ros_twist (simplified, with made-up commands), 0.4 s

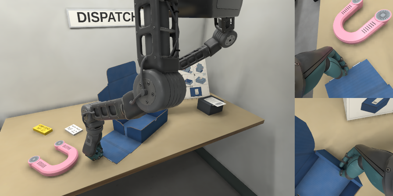R 271 -134 81, 2 79 -62, 13 -61 -78, 9, tips 15 34 124, 24 58 125, 6 59 125, -10 41 66. L 276 295 16, 2 -51 -86, 4 -86 51, 0, tips 15 -42 124, 23 -50 125, 6 -52 125, -10 -41 60. Base. Camera -262 647 577, 55 -72 -43, -79 -61 0

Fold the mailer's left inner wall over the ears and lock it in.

right_twist: {linear: {x: 0.000, y: 0.000, z: 0.000}, angular: {x: 0.00, y: 0.00, z: 0.00}}
right_gripper: {position: 0.000}
right_thumb: {thumb_x: 0.000, thumb_y: -0.002, thumb_z: 0.001}
right_index: {index_x: 0.000, index_y: 0.000, index_z: 0.000}
right_middle: {middle_x: 0.000, middle_y: 0.000, middle_z: 0.000}
right_ring: {ring_x: 0.000, ring_y: 0.000, ring_z: 0.000}
left_twist: {linear: {x: 0.001, y: -0.015, z: -0.001}, angular: {x: 0.00, y: 0.00, z: 0.00}}
left_gripper: {position: 0.000}
left_thumb: {thumb_x: 0.000, thumb_y: 0.000, thumb_z: 0.000}
left_index: {index_x: 0.001, index_y: 0.004, index_z: -0.001}
left_middle: {middle_x: 0.000, middle_y: 0.000, middle_z: 0.000}
left_ring: {ring_x: 0.000, ring_y: 0.000, ring_z: 0.000}
cmd_vel: {linear: {x: 0.000, y: 0.000}, angular: {z: 0.000}}
